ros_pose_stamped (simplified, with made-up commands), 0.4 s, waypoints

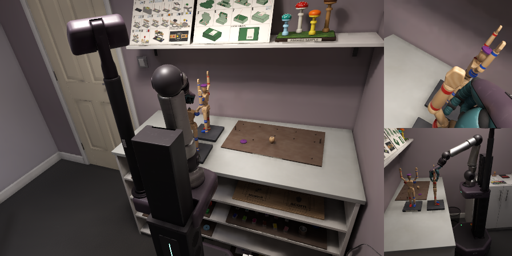R 427 181 292, 0 22 -98, 100 3 1, 13, tips 16 26 124, 15 64 125, 6 44 65, -10 42 57, -22 41 52. Base. Camera -644 -399 859, 77 39 -50, 39 -91 -10
pose: {position: {x: 0.4267, y: 0.1815, z: 0.2923}, orientation: {x: -0.693, y: -0.712, z: -0.080, w: 0.078}}
gripper: {position: 0.0125}
thumb: {thumb_x: 0.0165, thumb_y: 0.0264, thumb_z: 0.1242}
index: {index_x: 0.0154, index_y: 0.0638, index_z: 0.1252}
middle: {middle_x: 0.0063, middle_y: 0.0440, middle_z: 0.0652}
ring: {ring_x: -0.0098, ring_y: 0.0424, ring_z: 0.0575}
little: {little_x: -0.0220, little_y: 0.0409, little_z: 0.0520}
base: {forward: 0.0000, left: 0.0000, turn_left: 0.000}

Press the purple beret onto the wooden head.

pose: {position: {x: 0.4295, y: 0.1793, z: 0.3007}, orientation: {x: -0.696, y: -0.710, z: -0.074, w: 0.082}}
gripper: {position: 0.0127}
thumb: {thumb_x: 0.0155, thumb_y: 0.0276, thumb_z: 0.1242}
index: {index_x: 0.0154, index_y: 0.0661, index_z: 0.1257}
middle: {middle_x: 0.0062, middle_y: 0.0434, middle_z: 0.0717}
ring: {ring_x: -0.0098, ring_y: 0.0410, ring_z: 0.0642}
little: {little_x: -0.0210, little_y: 0.0395, little_z: 0.0564}
base: {forward: -0.0001, left: 0.0002, turn_left: 0.000}
